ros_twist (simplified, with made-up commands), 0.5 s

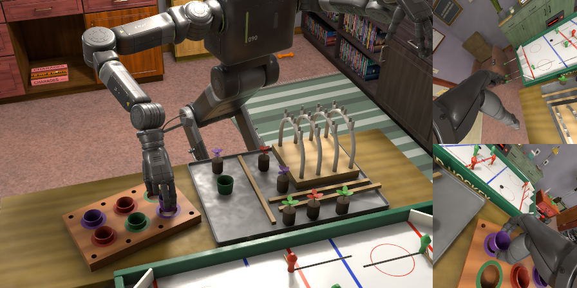R 437 -549 80, 0 0 -100, 97 -25 0, 43, tips 16 17 124, 24 75 126, 6 74 125, -10 42 56, -22 42 51. L 599 80 426, -1 0 -100, -100 0 1, 96, tips 15 12 123, 21 -106 124, 4 -106 125, -13 -107 122, -28 -104 102. Base. Camera 1406 -931 979, -71 40 -58, 50 87 -2

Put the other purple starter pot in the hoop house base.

right_twist: {linear: {x: 0.001, y: -0.003, z: -0.029}, angular: {x: 0.00, y: 0.00, z: 0.00}}
right_gripper: {position: 0.028}
right_thumb: {thumb_x: 0.000, thumb_y: 0.000, thumb_z: 0.000}
right_index: {index_x: 0.000, index_y: 0.000, index_z: 0.000}
right_middle: {middle_x: 0.000, middle_y: 0.000, middle_z: 0.000}
right_ring: {ring_x: 0.000, ring_y: 0.000, ring_z: 0.000}
right_little: {little_x: 0.000, little_y: 0.000, little_z: 0.000}
left_twist: {linear: {x: 0.000, y: 0.000, z: 0.000}, angular: {x: 0.00, y: 0.00, z: 0.00}}
left_gripper: {position: 0.096}
left_thumb: {thumb_x: 0.000, thumb_y: 0.000, thumb_z: 0.000}
left_index: {index_x: 0.000, index_y: 0.000, index_z: 0.000}
left_middle: {middle_x: 0.000, middle_y: 0.000, middle_z: 0.000}
left_ring: {ring_x: 0.000, ring_y: 0.000, ring_z: 0.000}
left_little: {little_x: 0.000, little_y: 0.000, little_z: 0.000}
cmd_vel: {linear: {x: 0.000, y: 0.000}, angular: {z: 0.000}}
